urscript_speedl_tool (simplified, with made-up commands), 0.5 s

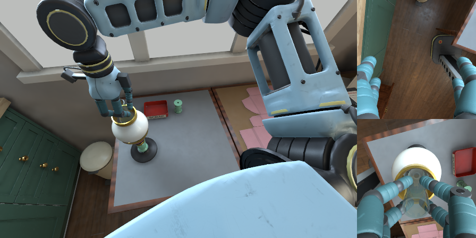R -161 307 240, 0 100 0, 6 0 100, 8, tips 19 -13 130, 19 12 130, -19 12 130, -19 -12 130. L -518 160 -70, 0 100 0, 88 0 47, 112, tips 19 66 131, 19 -66 131, -19 -66 131, -19 66 131. Base. Head -28 56. Camera 621, 0 83 56, 100 0 0

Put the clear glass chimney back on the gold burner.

right: speedl(in_tool([0.000, 0.001, -0.006, 0.00, 0.00, 0.00]), a=5)
right: rq_move(255)
right: set_thumb([0.000, 0.000, 0.000])
right: set_index([0.000, 0.000, 0.000])
right: set_middle([0.000, 0.000, 0.000])
right: set_ring([0.000, 0.000, 0.000])
left: speedl(in_tool([0.000, 0.000, 0.000, 0.00, 0.00, 0.00]), a=5)
left: rq_move(0)
left: set_thumb([0.000, 0.000, 0.000])
left: set_index([0.000, 0.000, 0.000])
left: set_middle([0.000, 0.000, 0.000])
left: set_ring([0.000, 0.000, 0.000])
set_base([0.000, 0.000, 0.000])
set_head([0.00, 0.00])
